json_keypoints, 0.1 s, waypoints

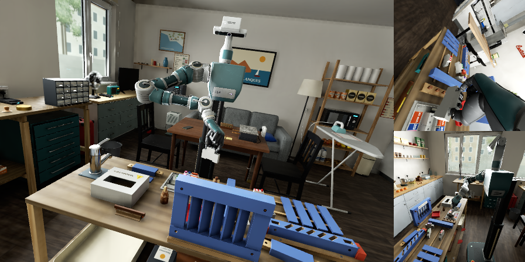R 402 -35 203, 29 -18 -94, 53 85 -1, 25, tips 15 20 124, 15 74 126, 6 45 63, -10 43 56, -22 41 51. Base. Camera 1271 -149 546, -96 3 -29, -1 99 14
{"arm": {"points": [367.3, -12.6, 315.5, 389.9, -53.7, 202.7, 413.5, -15.4, 202.5], "thumb": [15.5, 19.5, 124.2], "index": [15.4, 73.9, 125.6], "middle": [6.3, 44.9, 62.9], "ring": [-10.2, 43.4, 55.6], "little": [-21.8, 41.5, 50.8]}, "base": [0.0, 0.0, 0.000]}

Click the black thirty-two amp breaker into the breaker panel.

{"arm": {"points": [378.4, -31.8, 315.0, 397.2, -71.5, 202.4, 418.0, -50.4, 202.3], "thumb": [16.8, 36.4, 121.3], "index": [17.2, 56.6, 122.0], "middle": [6.4, 45.0, 63.0], "ring": [-10.4, 43.7, 55.4], "little": [-21.0, 40.6, 51.4]}, "base": [0.0, -0.5, 0.000]}
